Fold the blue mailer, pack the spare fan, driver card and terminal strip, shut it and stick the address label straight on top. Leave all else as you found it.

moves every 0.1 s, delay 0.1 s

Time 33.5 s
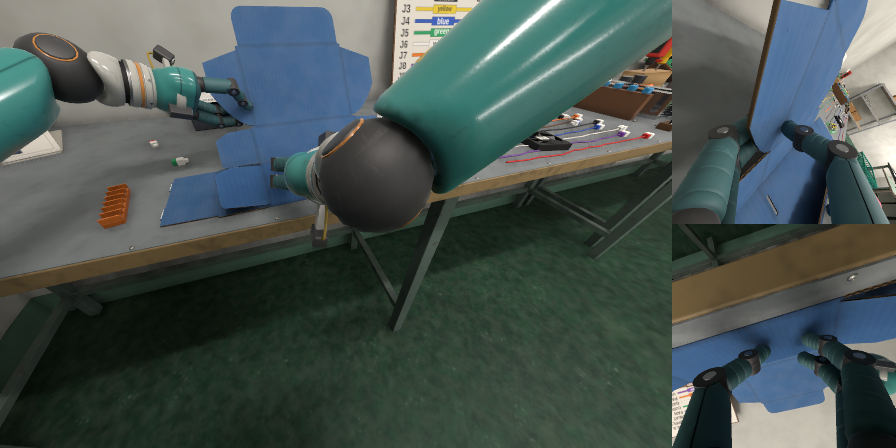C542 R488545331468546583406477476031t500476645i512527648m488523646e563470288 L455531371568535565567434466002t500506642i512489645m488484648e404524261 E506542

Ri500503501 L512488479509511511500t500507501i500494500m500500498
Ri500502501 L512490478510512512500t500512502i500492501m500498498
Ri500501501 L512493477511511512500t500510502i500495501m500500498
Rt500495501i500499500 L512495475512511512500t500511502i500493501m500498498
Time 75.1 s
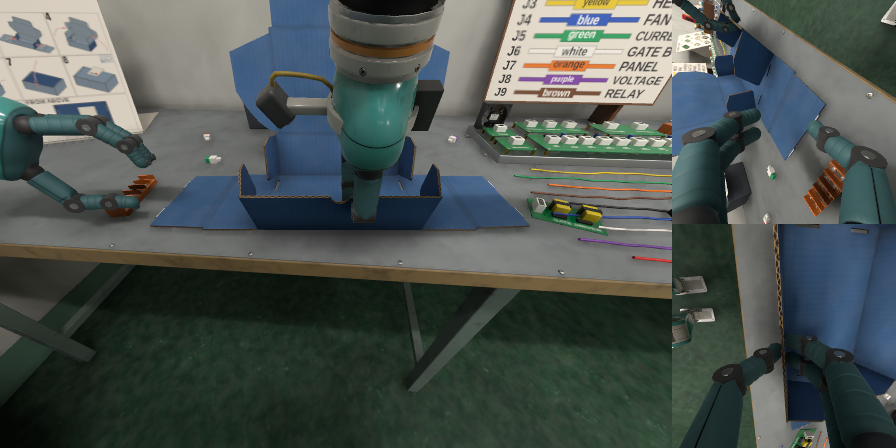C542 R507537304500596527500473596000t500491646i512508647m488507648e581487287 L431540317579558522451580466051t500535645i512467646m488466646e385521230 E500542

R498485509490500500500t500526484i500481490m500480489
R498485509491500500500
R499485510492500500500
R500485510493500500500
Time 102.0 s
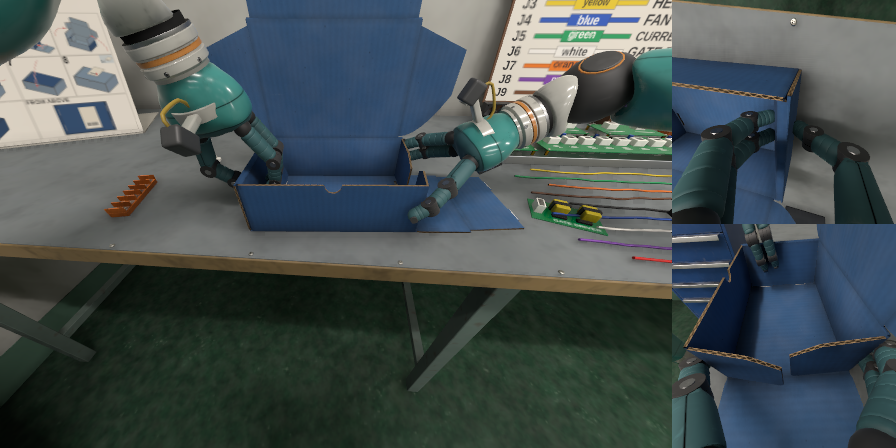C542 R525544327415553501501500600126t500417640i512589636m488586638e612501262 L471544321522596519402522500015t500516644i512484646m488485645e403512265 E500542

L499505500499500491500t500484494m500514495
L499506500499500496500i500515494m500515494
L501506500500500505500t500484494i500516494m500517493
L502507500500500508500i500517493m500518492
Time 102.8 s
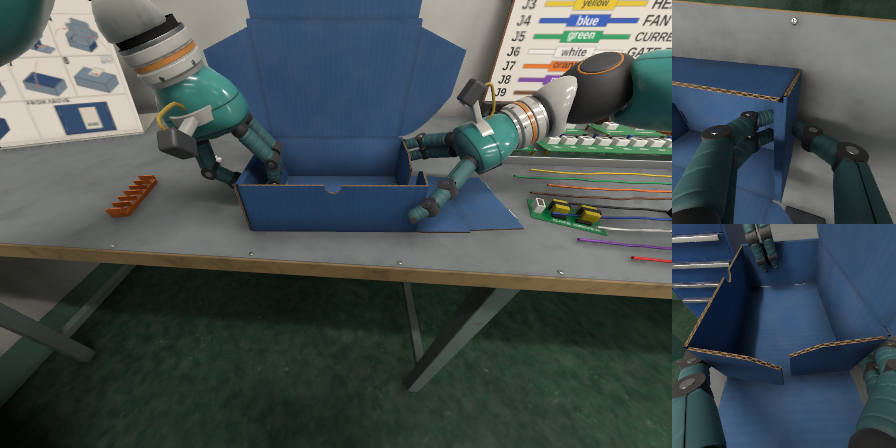C542 R526544327415553501501500600126t500417640i512589636m488586638e612501263 L471544321524595520403525501014t500515643i512484646m488484645e403512264 E500542

Lt500480491i500520492m500520491
hold
Rt500506503i500495503m500488506
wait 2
L499504500499500498500
L497502499499500495500
L496500499500500493500
L496497499500500493500i500520491m500521490
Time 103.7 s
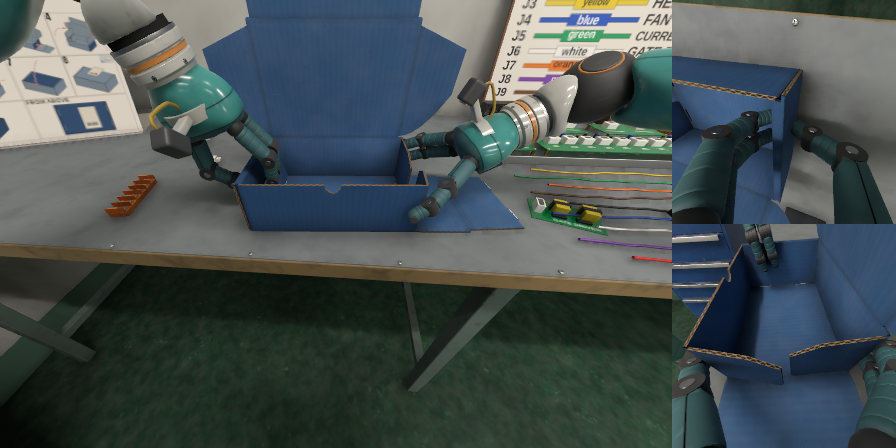C542 R525544327415553501501500600126t500417640i512589636m488586639e612501262 L471544321529594519404529500014t500515643i512484646m488484645e401513263 E500542

hold
hold
Ri500496502
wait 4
L499500500500499500500t500490496i500511496m500512495
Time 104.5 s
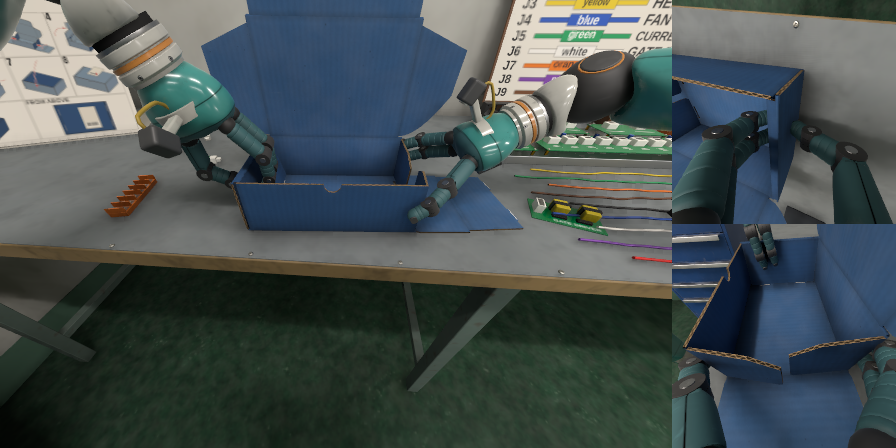C542 R525544327415553501501500600126t500416640i512589637m488586639e612501262 L470543321533592519406534501014t500514643i512484646m488484646e400513261 E500542

L499501500500499502500t500499500i500501500m500501500
L499501500499500503500t500502500i500499500m500499500
L499502500499500503500t500503500i500498500m500498500
L501503501499500506500t500503500i500498499m500498499
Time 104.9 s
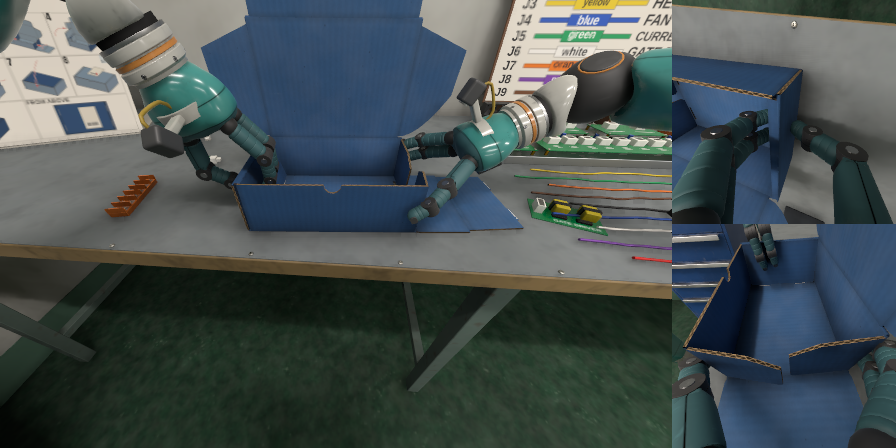C542 R525544327415553501501500600126t500416640i512589637m488586639e612501262 L470543321530593519405531500018t500516644i512481647m488481647e400513262 E500542

L502505502499500510500
Ri500498501m500488505 L504507503498500513500t500501500
L505509504498500514500
L504510503498501510500
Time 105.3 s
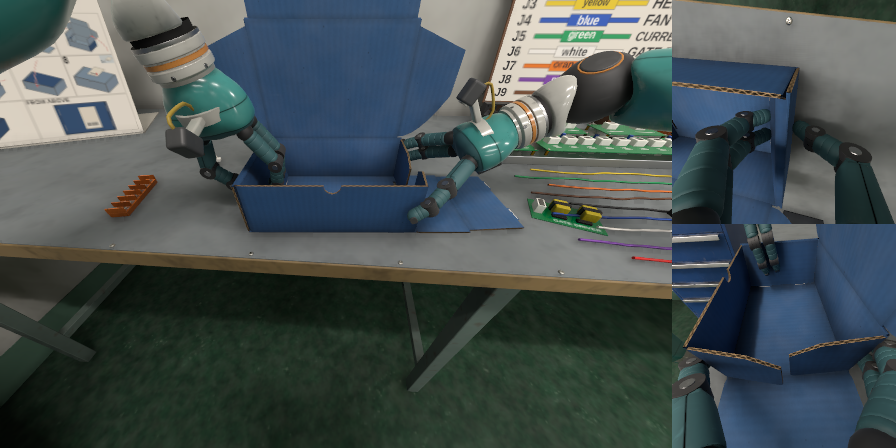C542 R525544327415553500501500600126t500416640i512589636m488586639e612501262 L471546322515597517401516500023t500518644i512478647m488479646e404511267 E500542

L503511501499500505500
L502508500i500502500m500501500
Lt500498499
hold
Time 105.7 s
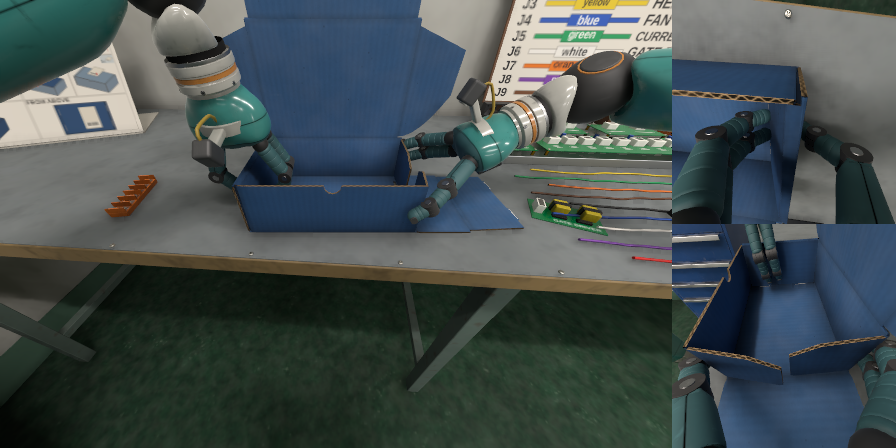C542 R525544327415553500501500600126t500416640i512589636m488586639e612501262 L472549322508598516400509500024t500519644i512478647m488479646e409510270 E500542

Li500503499
Lt500499501i500505499m500502500
Lt500489497i500512496m500510497
Lt500479491i500519493m500517494
Lt500476488i500521492m500519493
Lt500476488i500521492m500519493
L499501500
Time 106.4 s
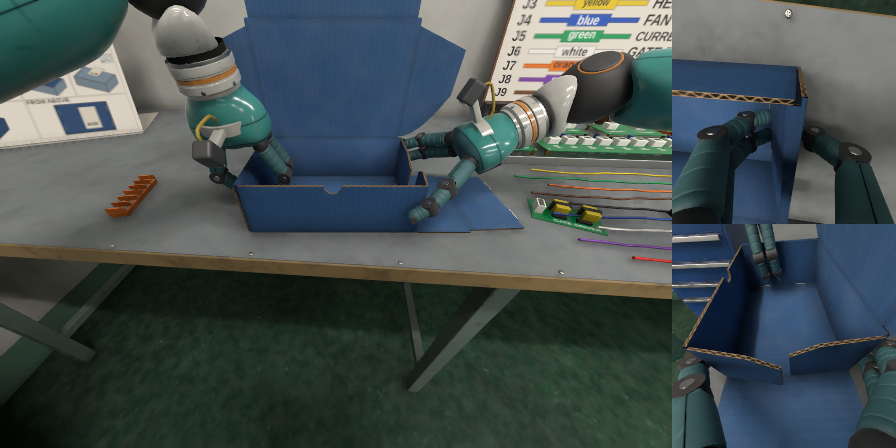C542 R525544327415553500501500600126t500416640i512589636m488586639e612501262 L472549322509598516400509500020t500518644i512481646m488482645e409510270 E500542

L497501500m500517494
Lt500477489i500518493
hold
hold
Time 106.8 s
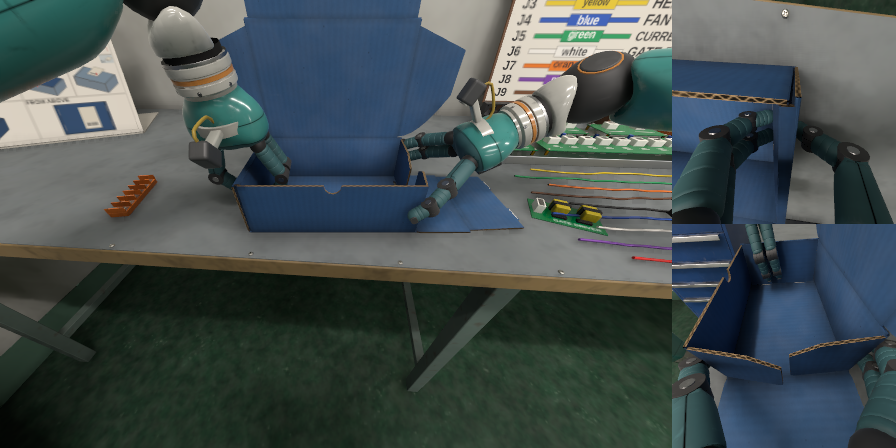C542 R525544327415553500500500600126t500416640i512589636m488586639e612501262 L471549322509598516400509500016t500515643i512482645m488483645e408510269 E500542

hold
hold
hold
hold
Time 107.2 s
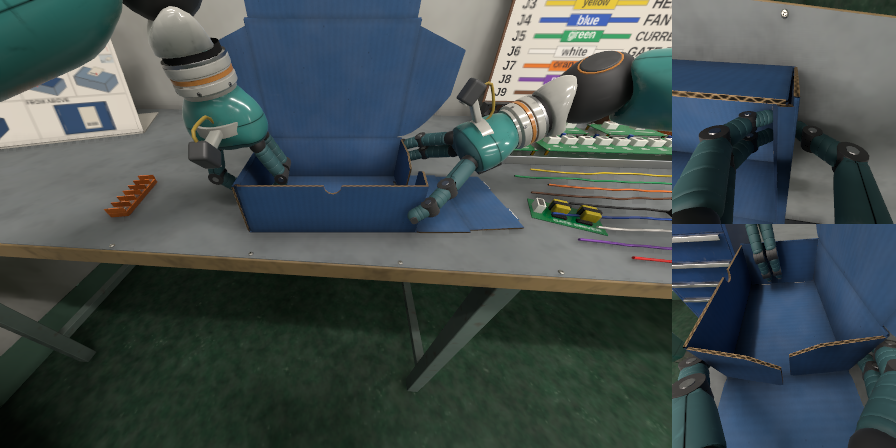C542 R525544327415553500500500600126t500416640i512589636m488586639e612501262 L471549322509598516400509500015t500515643i512482645m488483645e408510269 E500542

L499499501500500496500
L498498501500500491500
L498498500500500489500
L498498500500501489500t500480490i500519493m500518493
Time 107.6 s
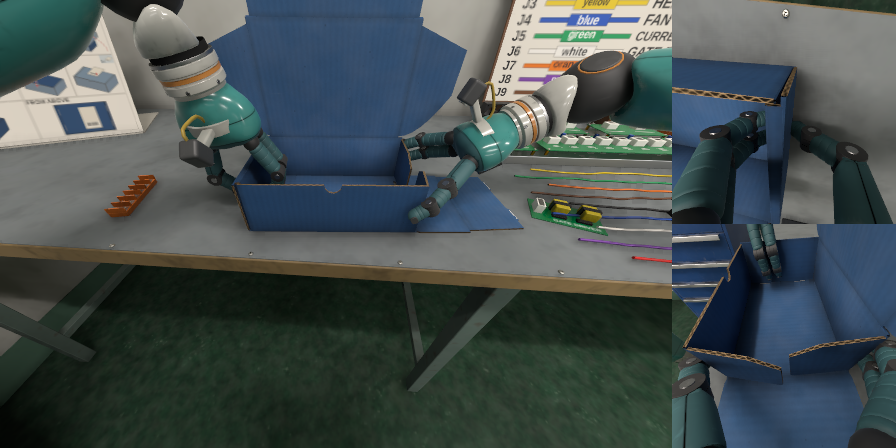C542 R525544327415553500500500600126t500416640i512589636m488586639e612501262 L471549322519597516402520500012t500513642i512484645m488484645e405512266 E500542

L499498501500501489500
L499498501500500489500
L500498500500500489500t500483492i500513495m500515494
L500498500500500489500
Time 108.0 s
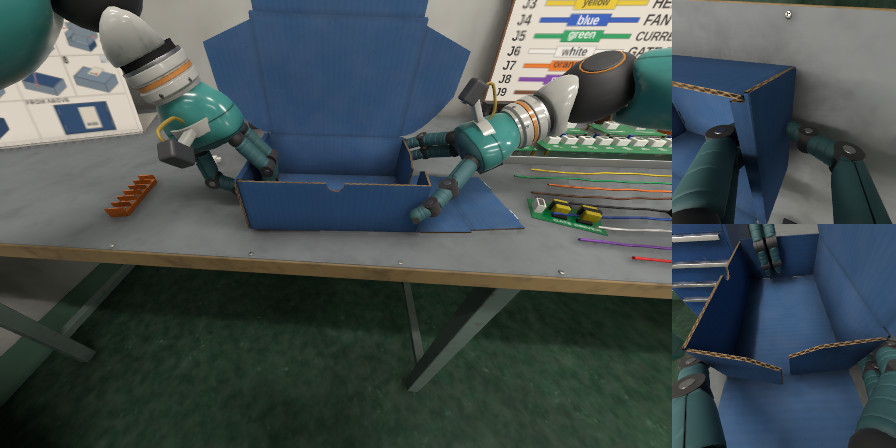C542 R526544327415553500500500600126t500416640i512589636m488586639e612501262 L470548322533593516406533500004t500509641i512489644m488488644e401513262 E500542

L500499500500500493500
L501500500500500497500
Li500515493m500517492
hold
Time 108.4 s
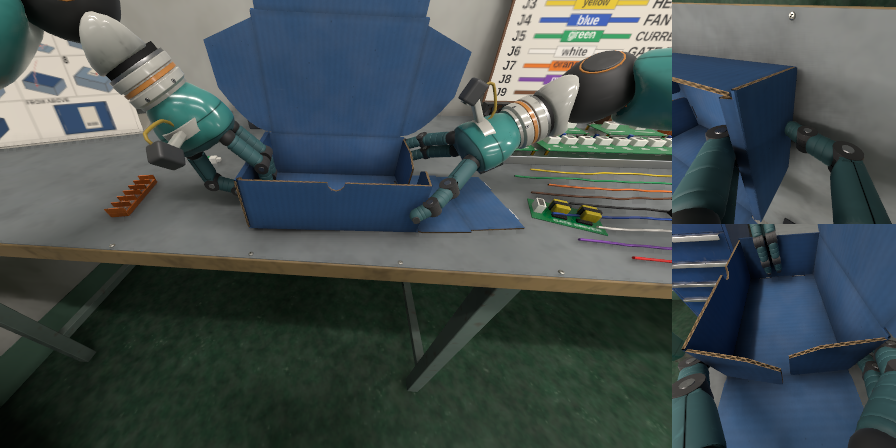C542 R526544327415553500500500600126t500416640i512589636m488586639e612501262 L470548322540590516409540500004t500509641i512488645m488487645e399515259 E500542

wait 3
L502501500500500506500
L503503500500500512500
L504504500500500515500
L504504500500500516500
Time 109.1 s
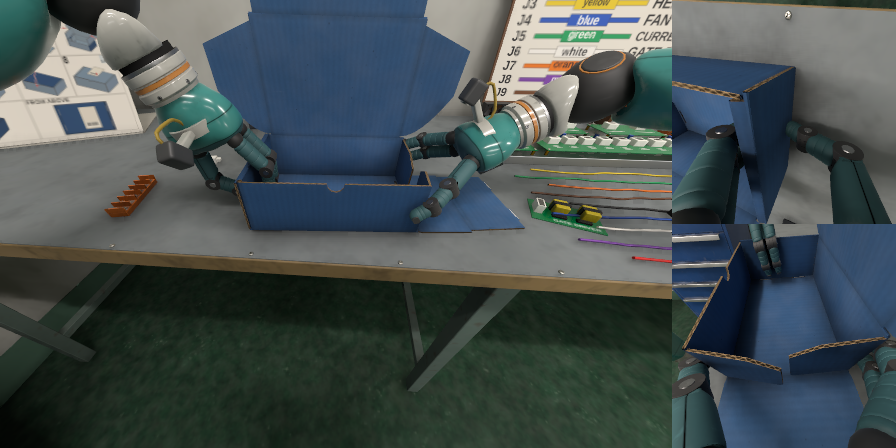C542 R526544327415553500500500600126t500416640i512589636m488586639e612501262 L470549322529594516404530500004t500509642i512489645m488488645e401513262 E500542

L503503501500500516500
L503503501500500515500
L502502501500500509500i500513495
Rm500487506 L501502500
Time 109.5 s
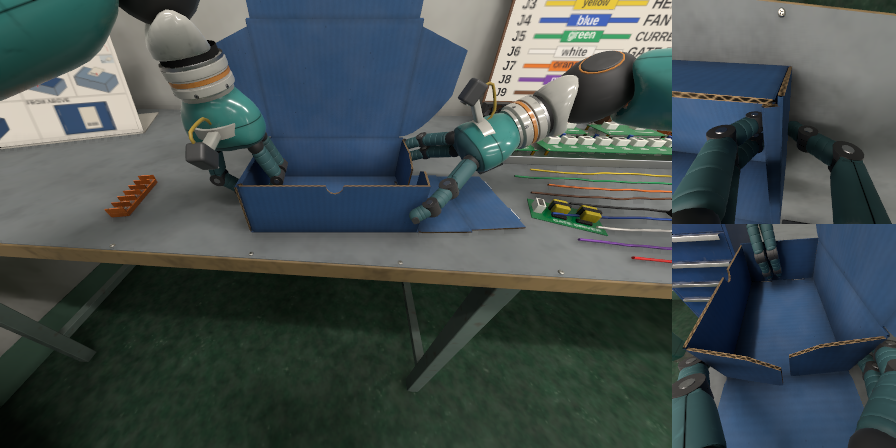C542 R526544327415553500500500600126t500416640i512589636m488586639e612501262 L471550322508598516400508501004t500510643i512490644m488490644e407510269 E500542

L501502500500500501500
Lt500481490m500513494
hold
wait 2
Rt500503502i500499501m500494503 L500502500500500496500
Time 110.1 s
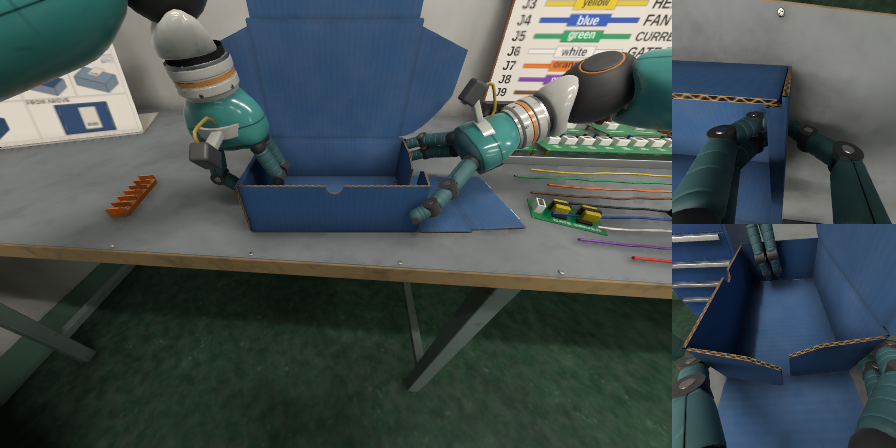C542 R526544327415553500501500600126t500416640i512589636m488586639e612501262 L471550322507598516400507501004t500510643i512490644m488490644e408509270 E500542

Rt500501500i500500501m500500501 L499502500500500493500
Rt500499499i500502499m500502499 L499502500500500491500
Ri500499500m500499500 L499502500500500491500
Rt500499499i500501499m500500499
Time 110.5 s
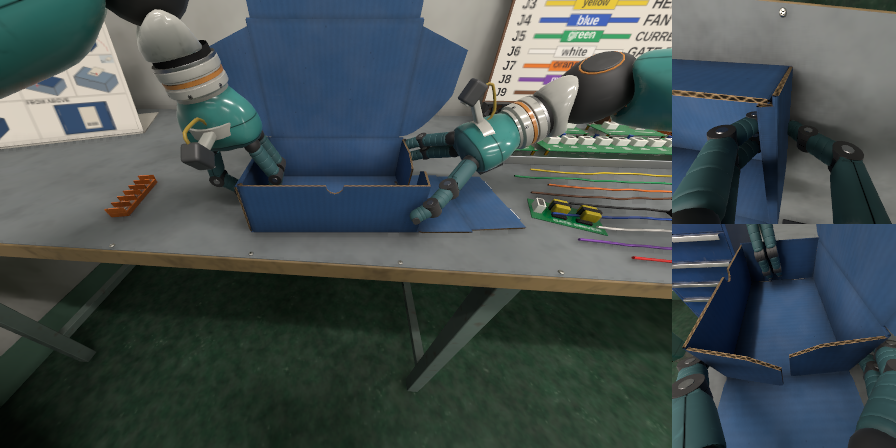C542 R526544327415553500501500600126t500416639i512591636m488588638e612501262 L471550322516597516401516501004t500510643i512490645m488490644e405511267 E500542

Rt500497498i500503499m500502498
Rt500488491i500511494m500509494
Ri500510494m500510494
Ri500505497m500507496
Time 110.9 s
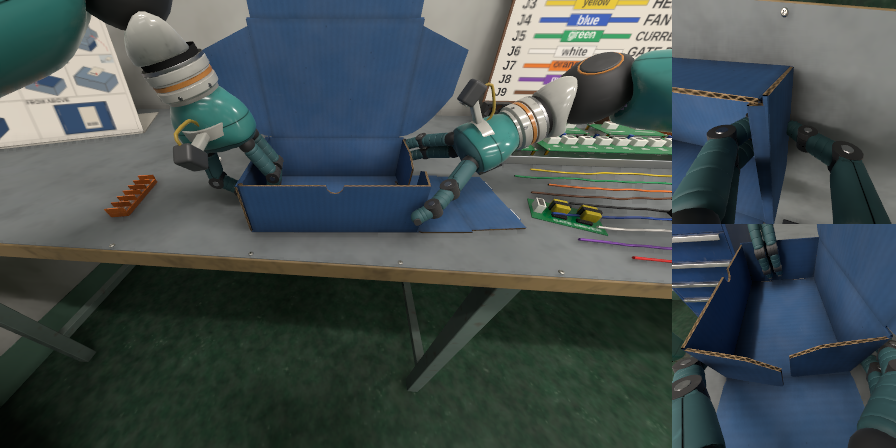C542 R526544326415553500500500600126t500412636i512595633m488590636e612501262 L470550322520597516402520501004t500510642i512489645m488489644e404512266 E500542

Rt500494495i500502498m500506496
R502499500t500496497i500500499m500505497
R506497500t500495497i500501499m500506497
R515493499m500504497
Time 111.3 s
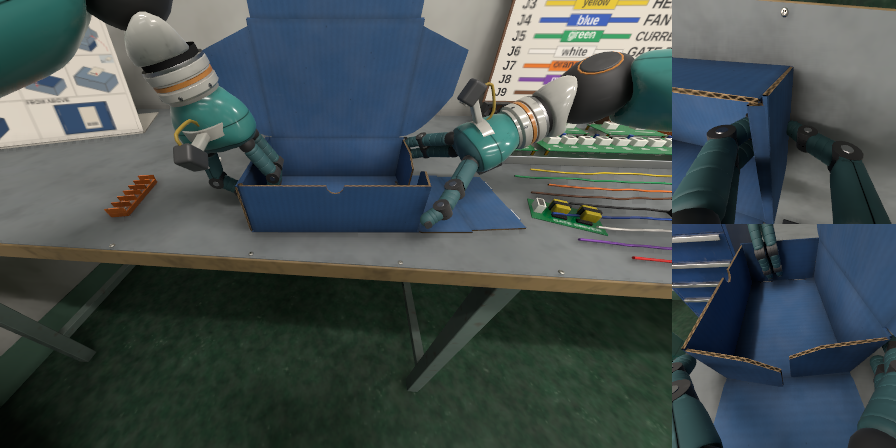C542 R526544327415553500500500600126t500401628i512600630m488598632e612501262 L470550322520597516402520501004t500510642i512489645m488489644e404512266 E500542

R524488498t500498498i500503498
R528479498
R529469499
R525460500
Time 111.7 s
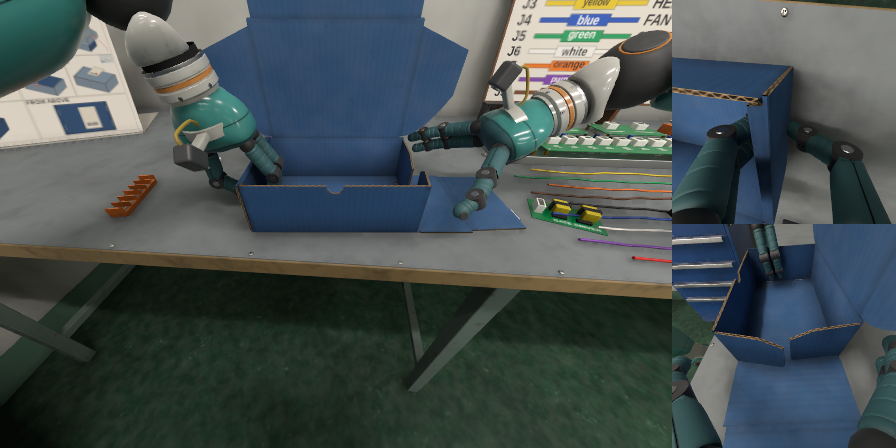C542 R535538326415553500500500600126t500398626i512601629m488600630e617497259 L470550322520597516402520501004t500510642i512489645m488489644e404512266 E500542

R520458500
R511472500
hold
R500500500
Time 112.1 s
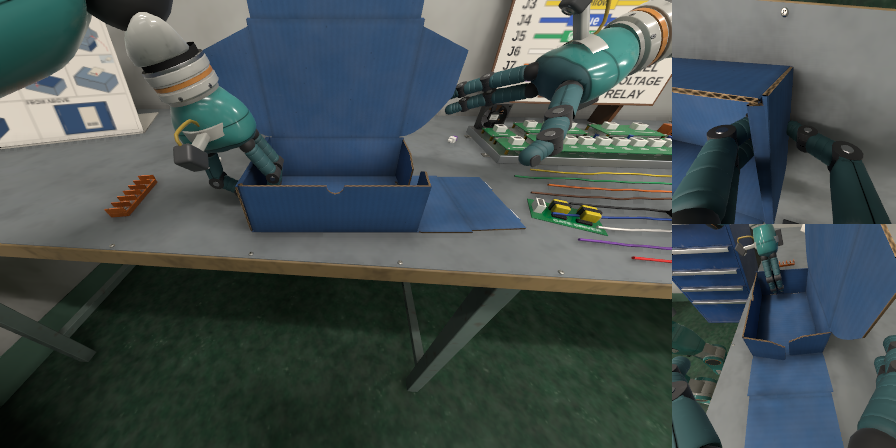C542 R543523326415553500500500600126t500398626i512602629m488600630e623489257 L470550322520597516402520501004t500510642i512489645m488489644e404512266 E500542

R500500501
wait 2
Rt500501501i500499501m500501500
Rt500507507i500492506m500494505
Rt500517514i500483513m500484512
Rt500523517i500476515m500476515
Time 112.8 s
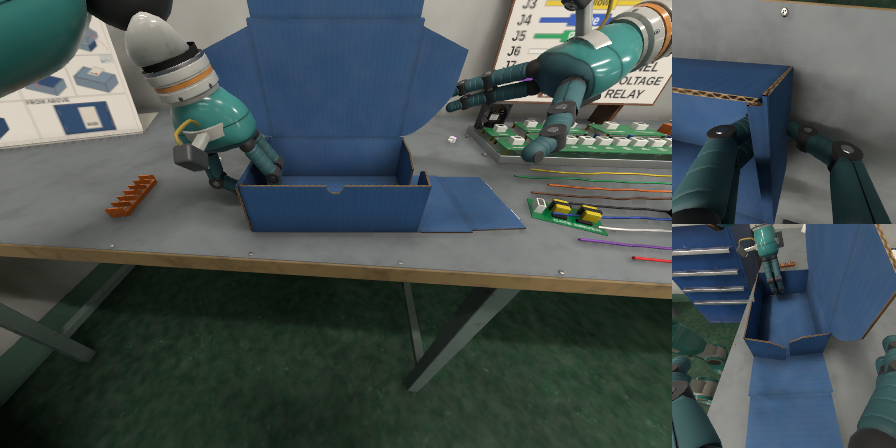C542 R543523326415553500500500600126t500400627i512600630m488600630e623489257 L470550322520597516402520501004t500510642i512489645m488489644e404512266 E500542

Rt500521514i500478513m500478513
Rt500513508m500486507
Ri500492504
Ri500495502
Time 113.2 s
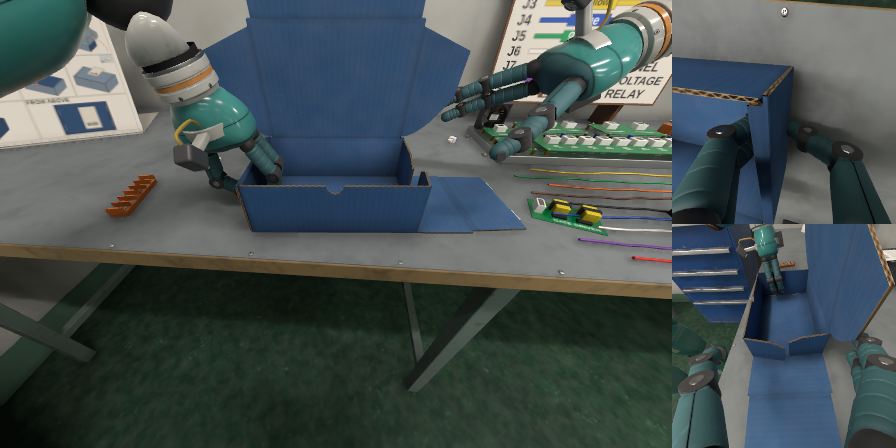C542 R543523326415553500500500600126t500423644i512578645m488577646e623489257 L470550322520597516402520501004t500510642i512489645m488489644e404512266 E500542

Ri500496501
Ri500496501
Ri500497501
R492497499505494496500t500505500i500500501m500494500
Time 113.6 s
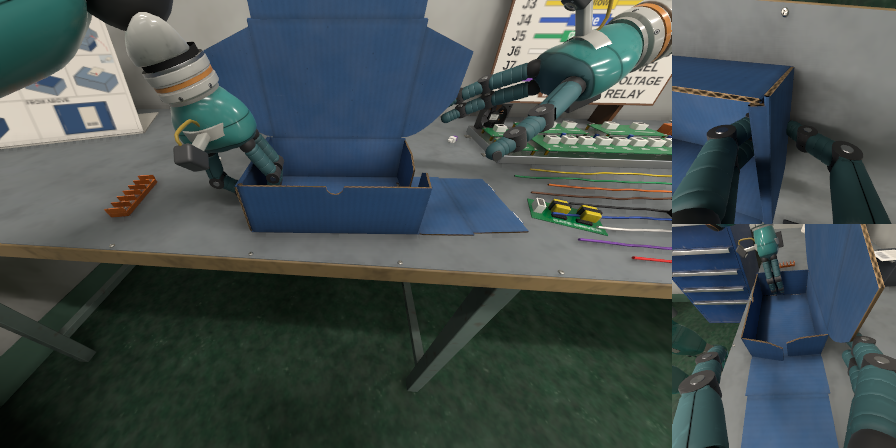C542 R543523326415553500500500600126t500425646i512573647m488574646e623489257 L471550322520597516402520501004t500509642i512489645m488488644e404512266 E500542

R477492499513484490500i500501500e488488521
R466488499518476486500t500511500m500488500e481483531
R463487498520474484500t500511500m500488500 Lt500480489i500514494m500518492
R463490498520474484500t500510500m500488500
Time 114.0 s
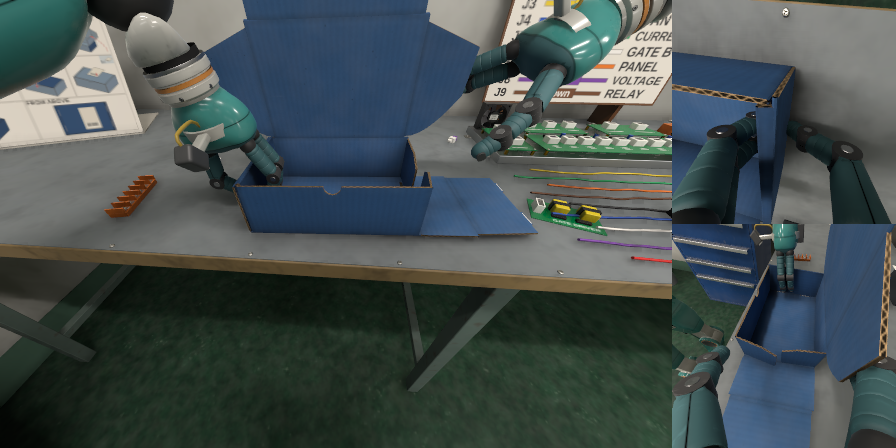C542 R535520325423563493479485597123t500431646i512574647m488567647e618485265 L471550322520597516402520501004t500509642i512489645m488488644e404512266 E500542

R464493500520474484500t500507499m500503500
R464498502520474484500t500505499
R462504502519474484500t500504499 Li500512496m500517493
R458510501518474483500t500504500 Li500511496m500514494
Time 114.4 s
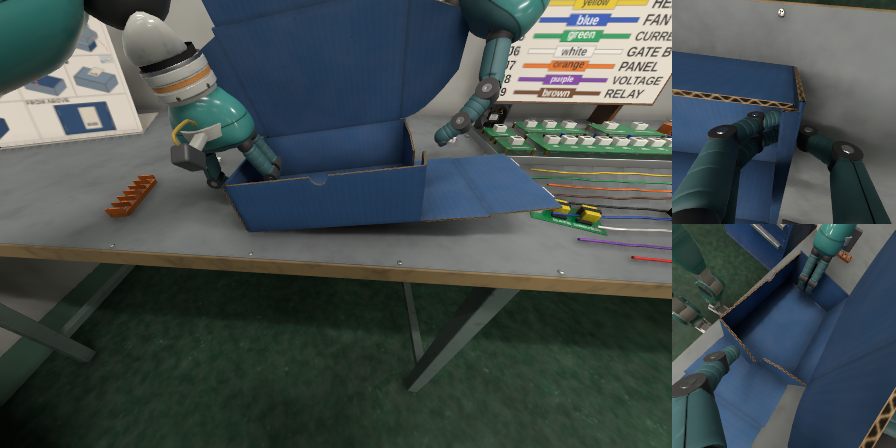C542 R520516326446584492437466570113t500443645i512578645m488568646e603477280 L469550322519597516402520500003t500511643i512491644m488491644e403511265 E500542

R454517501517474482500t500505500
R500502503500500499500t500501501i500491502 L499501502500500500500i500514494
Rt500487500i500486501
R498502501499499497500i500486501
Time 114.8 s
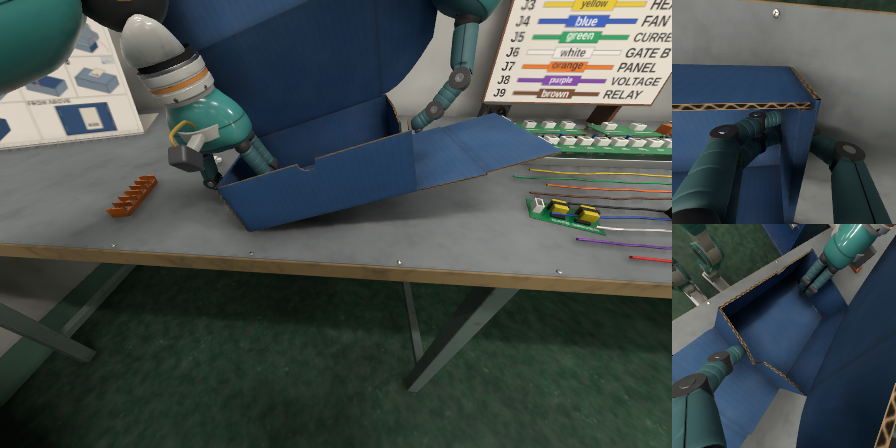C542 R516514328449586497430461559108t500447645i512576646m488567646e601476282 L468550323519597516402519500004t500513644i512492644m488492643e403511266 E500542

Ri500489500
Ri500490501
Ri500490501
Ri500490502 Lt500478488i500515492m500514493
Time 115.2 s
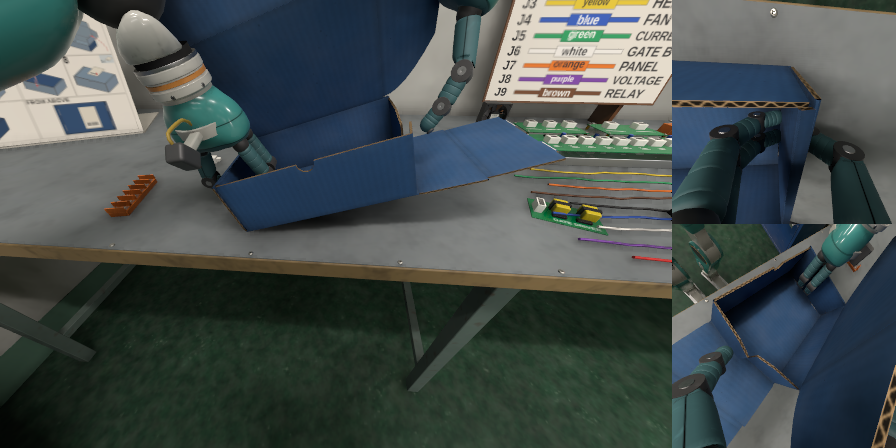C542 R516513329450586497430461559117t500433645i512569645m488567646e601475282 L468549322519597516402519500004t500512644i512492645m488492644e403511265 E500542

Ri500490502
Rt500499500i500490503m500501500
R503506497496503500500t500497500i500492503m500502500
R509508496492507503500t500499500i500491504m500501500
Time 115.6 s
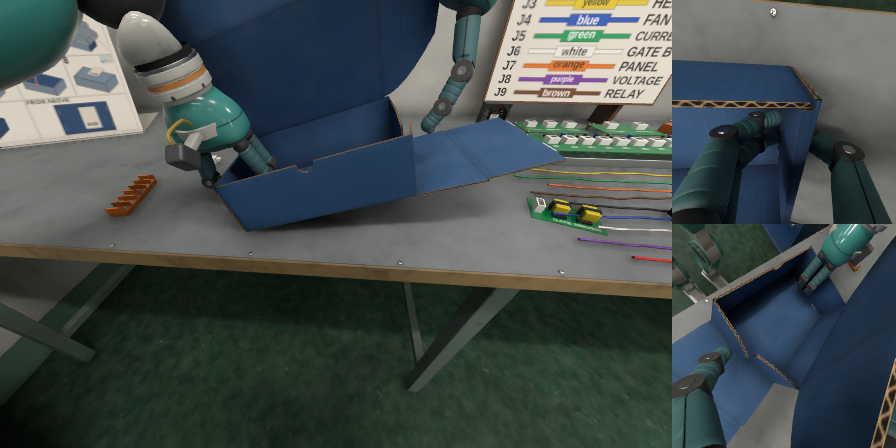C542 R516513329450587497430461559118t500432645i512568645m488567646e601475282 L468550322519597516402519500004t500512644i512492644m488492644e403511265 E500542

R515509497489510505500t500497500i500495504m500503500
R516508498488512506500t500500501i500493503m500500501
R517507498489512507500t500496500i500499503m500504500
R517506497489512507500t500499500i500498502m500501500 Lt500480490m500517492
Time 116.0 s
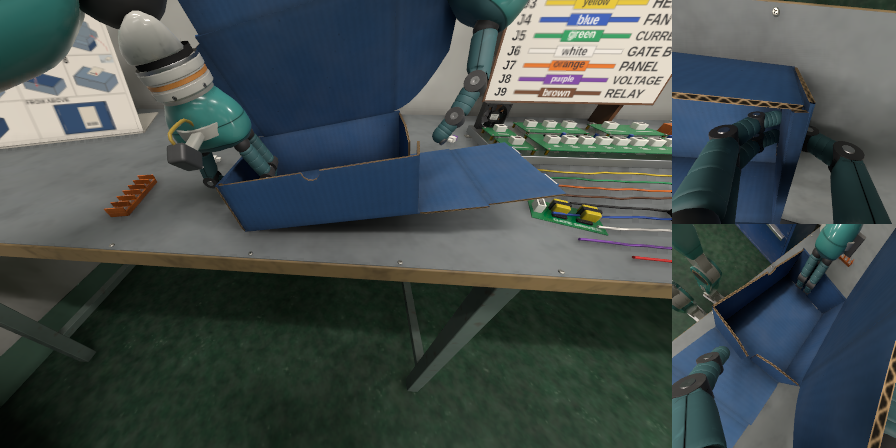C542 R521515327443582493442465573121t500429645i512566648m488570646e606478278 L469549322519597516402519500004t500511643i512491644m488490644e403511265 E500542

R518506497489512507500t500497500i500503501m500503500
R518507498490511507500t500499500i500503500m500501500
R518508498489511507500t500498500i500505499m500502500 Li500517492m500519491
R518508498489512507500i500505498
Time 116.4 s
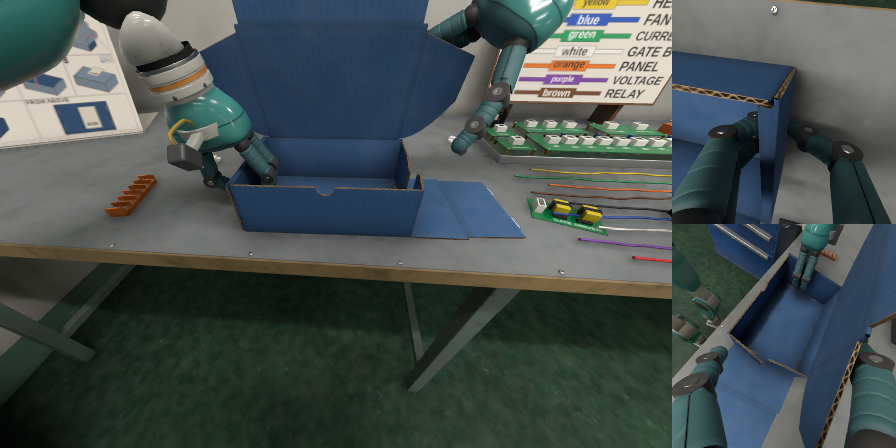C542 R528518326433574492459472587126t500427645i512568649m488572647e612482272 L468550323519597516402519500003t500510643i512490645m488489645e403511265 E500542

R518508498490512507500
R518508497490512507500t500499500i500503498
R518508497489512508500i500502499 Lt500482491i500518491m500520490
R518508497489512508500m500501500e512504483
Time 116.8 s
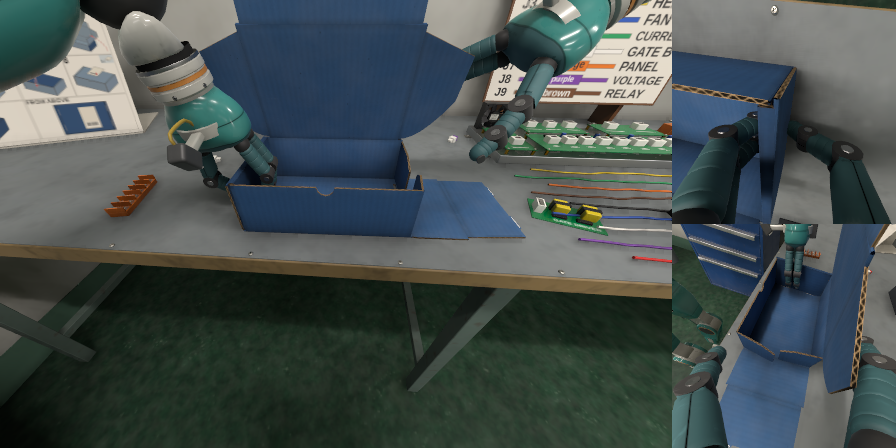C542 R535520325424565493478484596126t500426645i512572647m488573646e618486265 L468550323519597516402519500003t500510643i512490645m488489645e403511265 E500542

R518508498490511507500
R518508497490511507500
R512506498492508505500
R505502499
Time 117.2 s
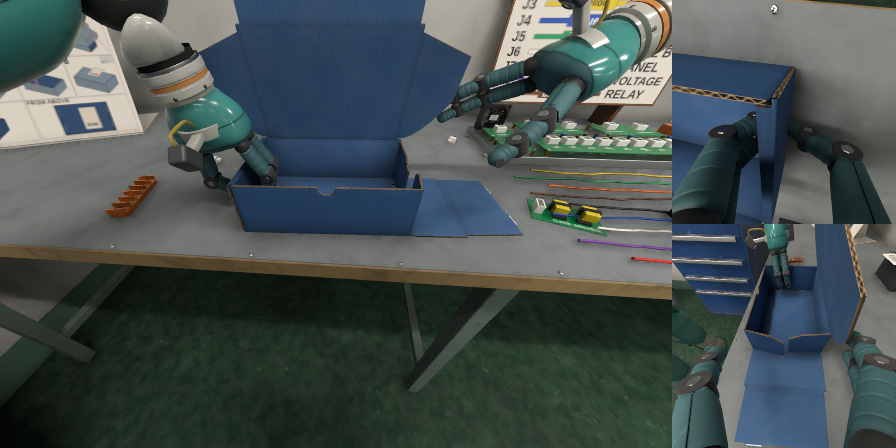C542 R543524324416555498496498600126t500425645i512574646m488574646e623488257 L468550323519597517402519500003t500510643i512490645m488489645e403511265 E500542

hold
R500501500500500500500
R500501500 Lt500483492m500520489
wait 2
R506498492t500502501i500499501m500499501
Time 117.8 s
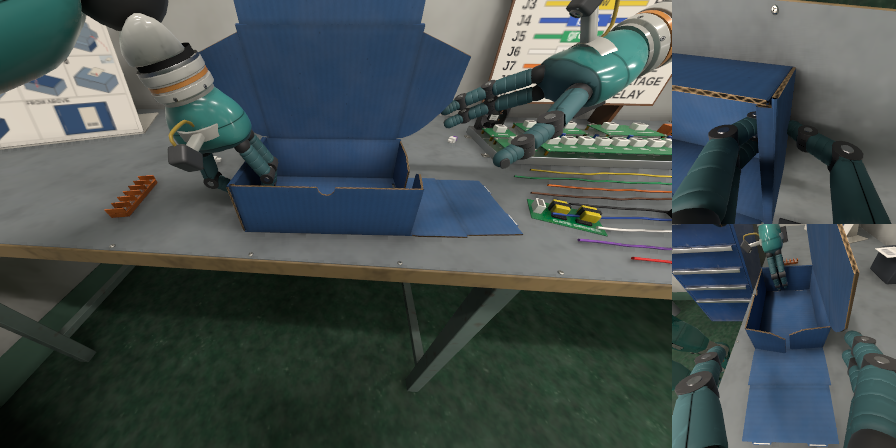C542 R544524324415553499499501600126t500425645i512574646m488574646e624489256 L468550323518597516402519500003t500510643i512490645m488489645e403511265 E500542

R511495484501502500500t500507502i500495502m500495502
R503495479506509497500t500504500i500496500m500496500
R490496477511516493500t500504499i500496499m500495499
R481495480511516493500t500502499i500498499m500498499
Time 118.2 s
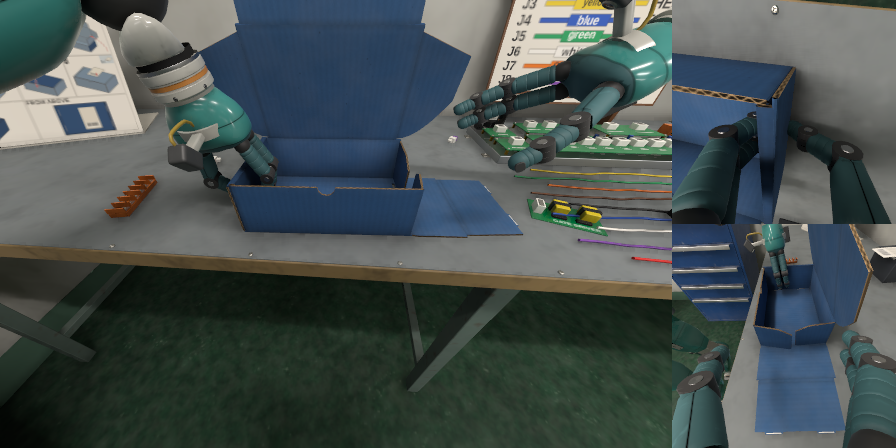C542 R547523319417555505505497600124t500430647i512570648m488571648e629486249 L468550323518597516402519500003t500510643i512490645m488489645e403511265 E500542

R479495486509513495500t500503499i500497499m500497499e510472490
R479497490508512496500t500506502i500495501m500495501e505473500
R477496492507510497500t500501500i500498500m500498500e500481507
R472495496506508497500t500503501i500497501m500497501e494500514
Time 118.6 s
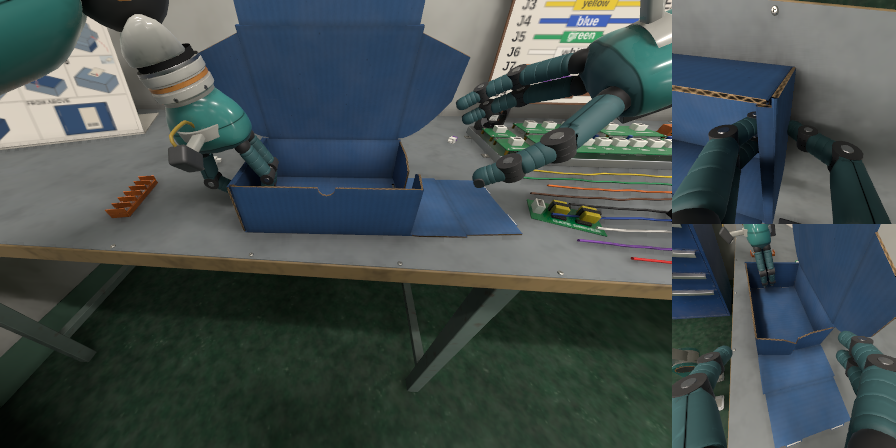C542 R537521312427559533527480594114t500434646i512566647m488566647e635472244 L468550323518597516402519500003t500510643i512490645m488489645e403511265 E500542

R469493501506506496500t500513502i500489502m500489502e489522516 Lt500484492i500518490m500521488
R465494505506507496500t500502499i500496499m500496499e481541521
R460493509507509495500t500501499i500498499m500498499
R460491513507509495500t500497498i500500498m500500498
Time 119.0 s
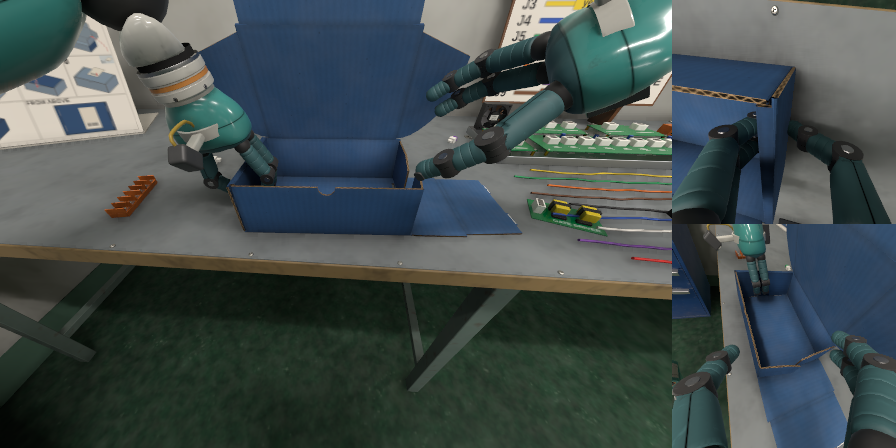C542 R525519312433559544533471590100t500442647i512559648m488559648e630481250 L468550323518597516402519500003t500510643i512491645m488490644e403511265 E500542

R465490517506507496500t500501499
R474493520503505498500t500503500i500496500m500495500
R485494523t500503500i500499500m500499500
R494495525t500508501i500493501m500493501
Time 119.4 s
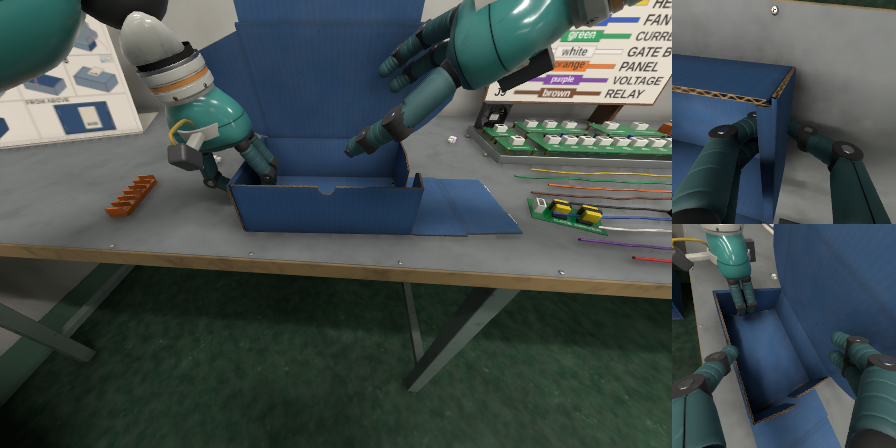C542 R511515319441559555541463583101t500440646i512558646m488558646e615494263 L468550323518597516402519500003t500510643i512491645m488490644e403511265 E500542

R499495527t500502500i500496500m500496500
R501497527t500502500i500495500m500495500
R502499526501500500500t500501500i500497500m500496500e496491507
R503500525t500508500i500495500m500495500 Lt500484493
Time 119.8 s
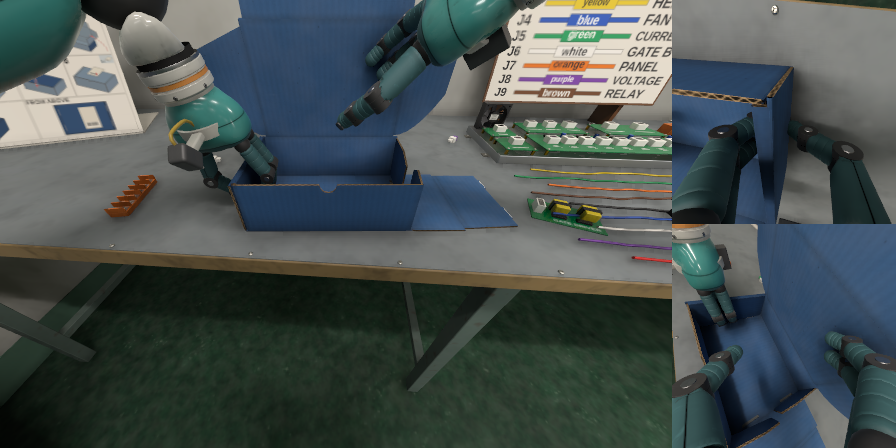C542 R509513330441559555541463583091t500444646i512552647m488553647e611492269 L468550323518597516402519500003t500510643i512490645m488490644e403511265 E500542

R503501524t500503500m500495500
R502502518t500509499i500496500m500495500
R502500511t500502499i500497500m500496500
R504498497t500509500i500495500m500495500
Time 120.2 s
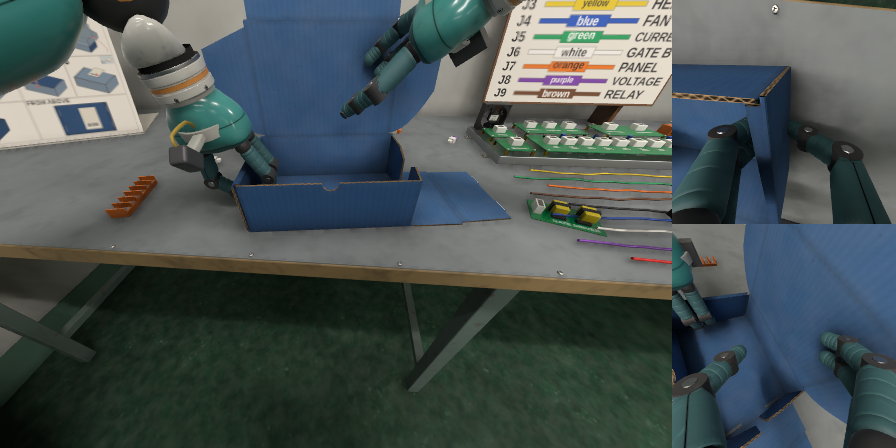C542 R510514340441558556541462583080t500449646i512547647m488547647e609490271 L468550323518597516402519500003t500510643i512490645m488490644e403511265 E500542

R507497480t500499500i500498500m500498500
R513498470499499500500t500508500i500492500m500492500
R520501470498498500500t500517498i500484498m500484498
R527505474497497500500t500520498i500484498m500483498
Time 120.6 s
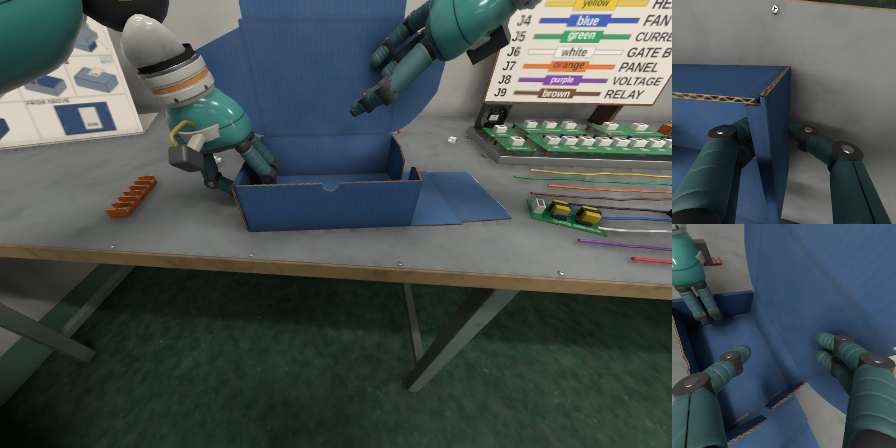C542 R513513333441559555541462583071t500454646i512542647m488542647e614489267 L468550323518597516402519499003t500510643i512490645m488490644e403511265 E500542

R533510478495495500500t500501500i500499500m500499500 Lt500485494i500520489m500521488
R538513482493493500500t500501501i500501501m500501501
R541514483493492501500t500495501i500505501m500505501
R533511487494494501500e519475477
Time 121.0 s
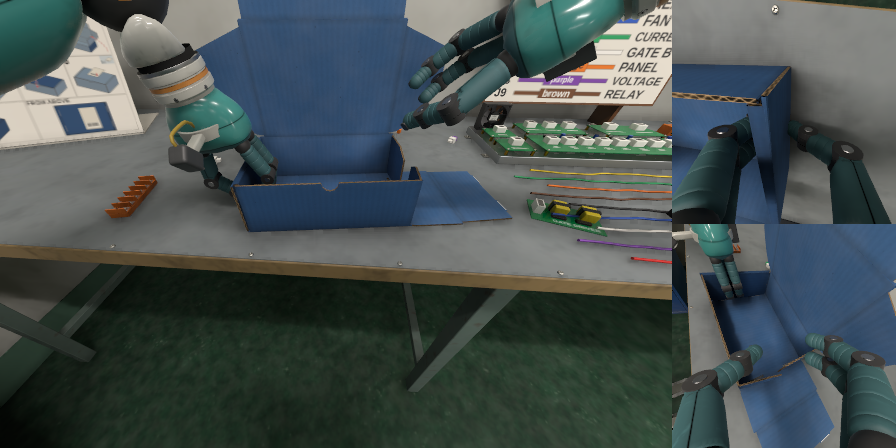C542 R527517323438562547535468588049t500466645i512532646m488532646e627482255 L468550323518597516402519500004t500511643i512490645m488490644e403511265 E500542

R516505494
hold
hold
hold
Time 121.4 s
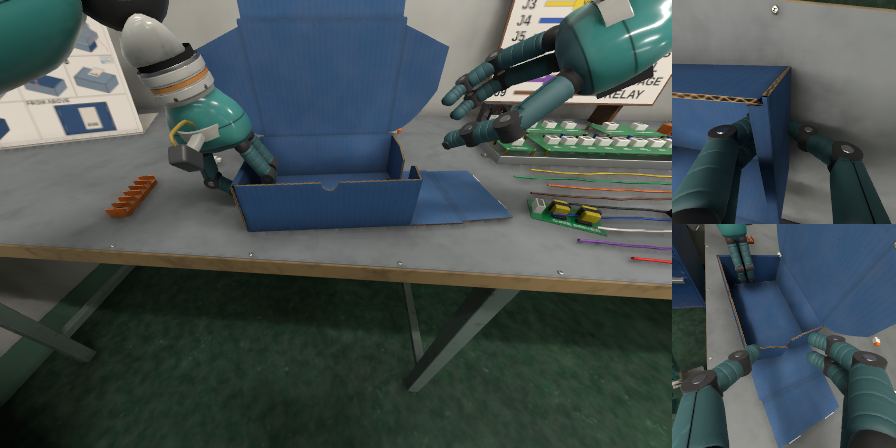C542 R536519319435564541530473591051t500465645i512534646m488534646e632476249 L468550323518597516402519500004t500511643i512490645m488490644e403511265 E500542

hold
hold
hold
hold
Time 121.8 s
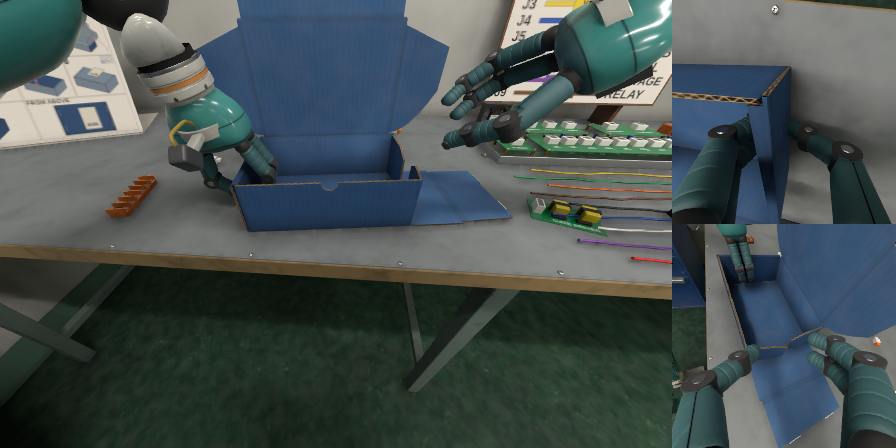C542 R536519319435564540530473591052t500465645i512534646m488534646e632476249 L468550323518597516402519500004t500511643i512490645m488490644e403511265 E500542

hold
R500500501
hold
hold
R501500500
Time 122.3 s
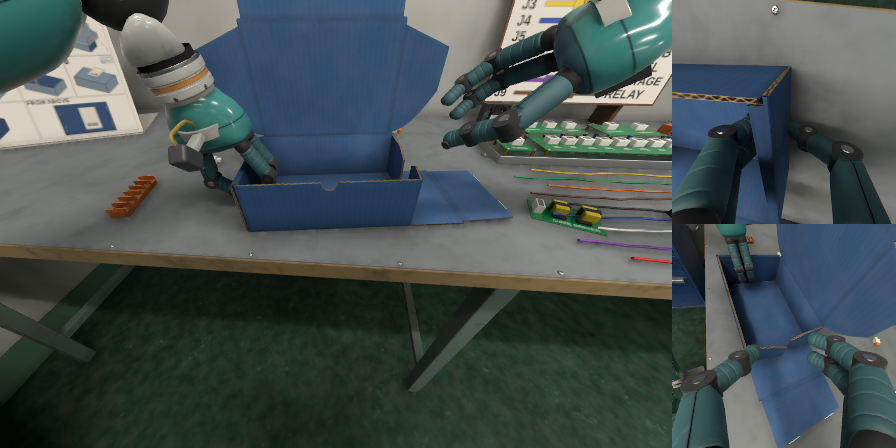C542 R536519320435564540530473591052t500465645i512534646m488534646e632476249 L468550323518597516402519500004t500511643i512490645m488490644e403511265 E500542

hold
R500500500 Lt500489496i500516492m500516491
Lt500496499i500505498m500506498
Lt500501500i500499500m500499500
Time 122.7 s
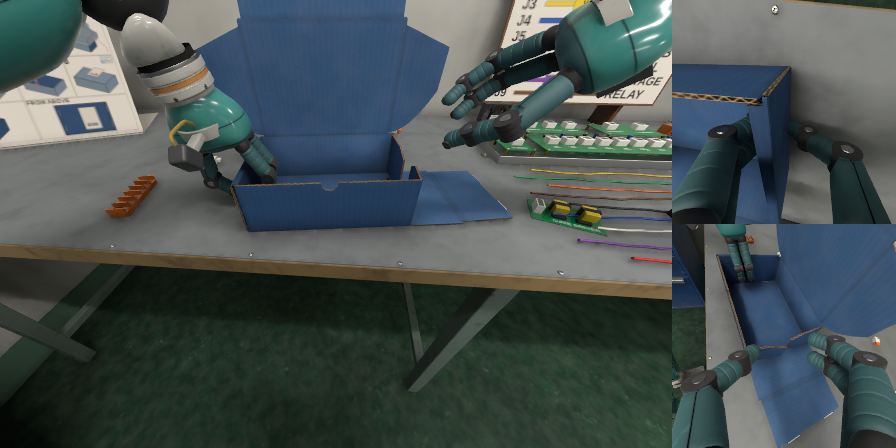C542 R536519320435564540530473591052t500465645i512534646m488534646e632476249 L468550323518597516402519500004t500511643i512490645m488490644e403511265 E500542

Lt500502500i500498500m500498500
Lt500502500i500498500
hold
Lt500503500i500497500m500497500
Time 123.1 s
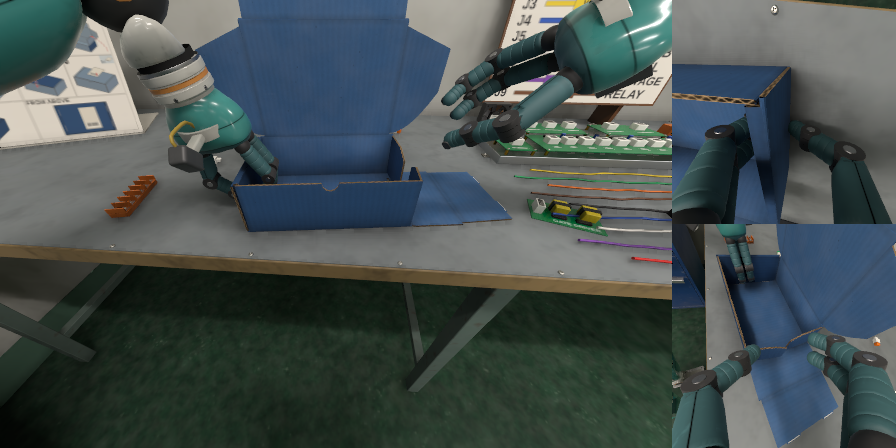C542 R536519320435564540530473591052t500465645i512534646m488534646e632476249 L468550323519597516402519500009t500513644i512487646m488488645e403511265 E500542

L500499500t500503500
L501499500
Lt500502500i500497500m500498500
Lt500505501i500495500m500495501
